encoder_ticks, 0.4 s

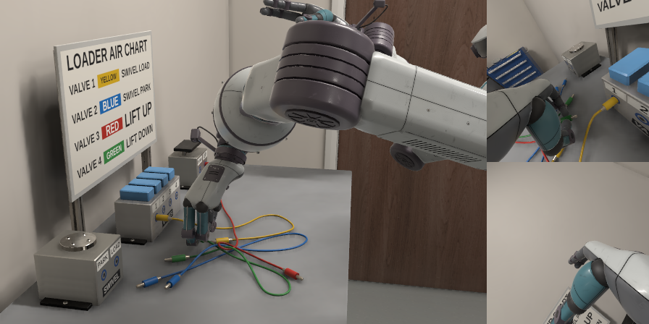R joints 72 57 3 140 30 -59 126, 652 -286 450, 71 70 13, 66 -71 23, 119, tips 21 -14 152, 30 130 154, 6 130 155. L joints 149 24 -119 101 -94 100 -25, 762 119 17, 9 1 -100, -14 -99 -2, 0, tips 25 -44 133, 27 -72 135, 9 -54 82. Torso joints 274. Camera 485 1062 488, 19 -94 -30, -98 -20 0
2867,2697,2084,3639,2384,1376,3483,119,21,-14,152,30,130,154,6,130,155,3748,2320,690,3202,980,3183,1758,0,25,-44,133,27,-72,135,9,-54,82,274

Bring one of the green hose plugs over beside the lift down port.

2868,2697,2084,3639,2384,1375,3483,119,21,-14,152,30,130,154,6,130,155,3773,2320,694,3200,1000,3192,1744,0,25,-46,132,28,-70,133,9,-55,81,274
